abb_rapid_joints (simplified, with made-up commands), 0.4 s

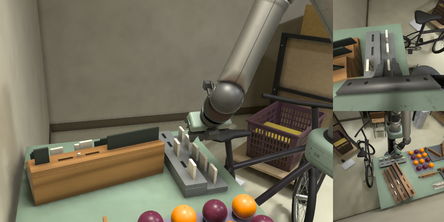R joints 14 32 13 124 109 -50 147, 453 -162 87, 0 -64 -77, -100 0 0, 20. Torso joints 538. Camera 811 606 501, -30 -88 -37, -95 30 4
MoveAbsJ [14.1,32.3,13.1,124.2,109.1,-49.9,147.2], v10, fine, tool0;
g_MoveTo 19.8;
Set_torso [538.4];

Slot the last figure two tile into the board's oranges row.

MoveAbsJ [13.9,33.4,12.6,124.1,108.1,-49.4,148.5], v30, fine, tool0;
